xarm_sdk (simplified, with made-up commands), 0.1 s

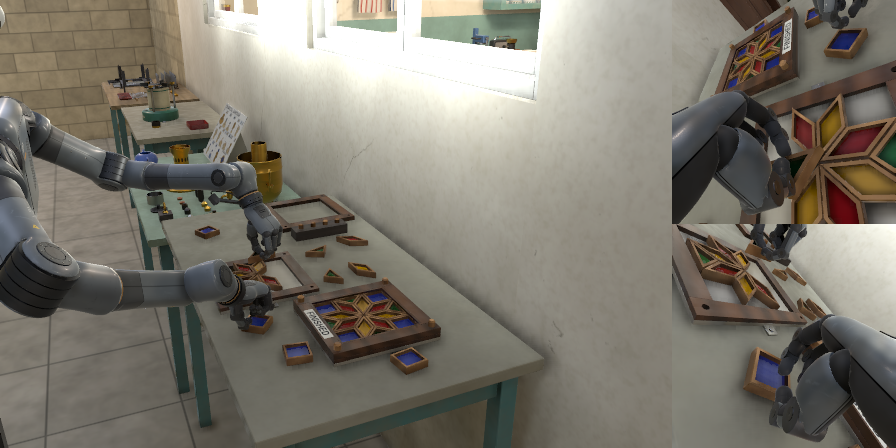R 527 -219 853, 17 13 -98, 77 60 21, 3, tips 17 32 108, 25 61 109, 6 44 75, -13 40 66. L 625 25 888, -3 3 -100, -42 91 4, 0, tips 17 -37 107, 24 -53 109, 6 -45 64, -14 -42 57. Base. Camera 242 -1384 1547, 36 86 -37, 92 -39 -2
right.set_servo_cartesian([526.8, -219.2, 853.5, 167.8, -0.1, 127.8])
right.set_gripper_position(31)
right.move_thumb(17.5, 32.1, 107.5)
right.move_index(25.2, 60.5, 109.4)
right.move_middle(5.6, 43.6, 74.6)
right.move_ring(-13.1, 40.2, 66.4)
left.set_servo_cartesian([625.3, 25.2, 888.3, 177.9, -0.6, -155.3])
left.set_gripper_position(0)
left.move_thumb(16.7, -37.5, 107.0)
left.move_index(24.5, -53.2, 108.8)
left.move_middle(5.6, -44.6, 63.8)
left.move_ring(-13.5, -42.5, 56.9)
base.move(0.0, 0.0, 0.0)

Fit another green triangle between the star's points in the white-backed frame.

right.set_servo_cartesian([526.9, -219.4, 853.3, 167.8, -0.1, 127.8])
right.move_thumb(17.6, 32.2, 107.5)
right.move_index(24.8, 60.6, 109.4)
right.move_middle(5.6, 44.4, 73.9)
right.move_ring(-13.3, 39.9, 65.7)
left.set_servo_cartesian([613.1, -32.8, 887.2, 178.4, -0.1, -163.8])
left.move_thumb(18.2, -43.9, 104.4)
left.move_index(24.5, -46.3, 104.1)
left.move_middle(5.6, -44.6, 63.7)
left.move_ring(-13.4, -42.5, 56.8)
